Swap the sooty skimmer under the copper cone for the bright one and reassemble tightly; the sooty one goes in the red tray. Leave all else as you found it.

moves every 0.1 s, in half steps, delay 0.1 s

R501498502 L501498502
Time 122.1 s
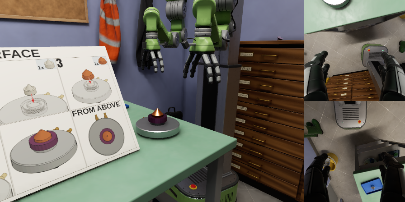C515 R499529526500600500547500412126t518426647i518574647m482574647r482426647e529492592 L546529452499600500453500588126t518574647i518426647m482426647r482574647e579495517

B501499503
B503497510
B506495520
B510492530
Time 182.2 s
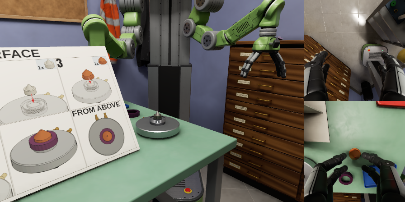C515 R453549434500600500430500571036t518474647i518526647m482526647r482474647e466503508 L613529467500600499400500510126t518574647i518426647m482426647r482574647e578495530

hold
R501516502
R500534500
R500542500
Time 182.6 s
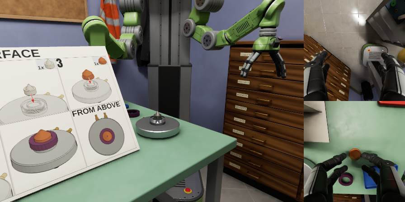C515 R453552434500600500430500571036t518474647i518526647m482526647r482474647e466504508 L613529467500600499400500510126t518574647i518426647m482426647r482574647e578495530

R498538501
R499530503
R499520503t500503500i500497500m500496500r500503500
R499512503t500508500i500492500m500491500r500509500
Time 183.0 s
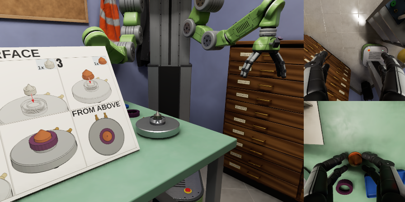C515 R453559433500600500430500571036t518474647i518526647m482526647r482474647e466507508 L613529467500600499400500510126t518574647i518426647m482426647r482574647e578495530

Rt500512500i500488500m500487500r500513500
R501502502t500507500i500494500m500494500r500506500
Rt500504499i500494498m500493498r500506498
Rt500506497i500489495m500488494r500511495
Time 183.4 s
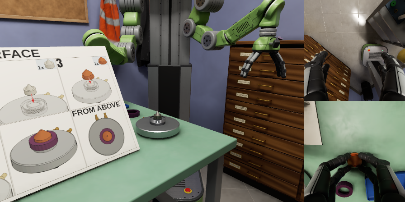C515 R453560433500600500430500571018t518484647i518517647m482517647r482483647e466508509 L613529467500600499400500510126t518574647i518426647m482426647r482574647e578495530

Rt500511495i500482492m500481491r500518492
Ri500484493m500483492r500516492
Ri500486494m500485494r500516493
Rm500486494
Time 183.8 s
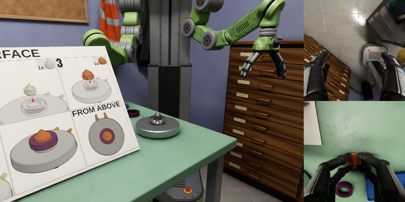C515 R453561433500600500430500571013t519485646i518514645m482514645r482485645e466508509 L613529467500600499400500510126t518574647i518426647m482426647r482574647e578495530

hold
R499494503
R499478503
R501460502
R509438504
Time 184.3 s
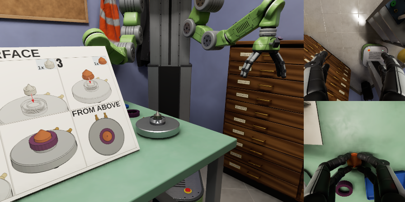C515 R453559433500600500430500571013t519485646i518514645m482514645r482485645e466507509 L613529467500600499400500510126t518574647i518426647m482426647r482574647e578495530

R522424507
R555438509
R590462511
R607478502
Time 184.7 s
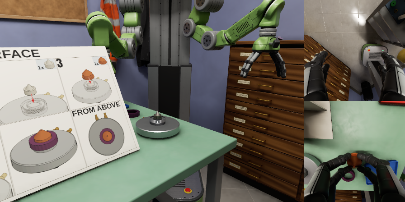C515 R458546434500600499430501571013t519485646i518514645m482514645r482485645e468503509 L613529467500600499400500510126t518574647i518426647m482426647r482574647e578495530

R608482486
R603486468
R596486451
R585484434
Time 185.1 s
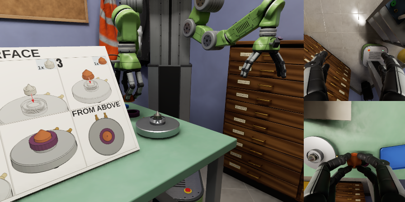C515 R481542432499600500430500571013t519485645i518514645m482514645r482485645e476501506 L613529467500600499400500510126t518574647i518426647m482426647r482574647e578495530

R575484424
R568488419e535446420
R560496421e532440429
R540516447t500510496m500487495
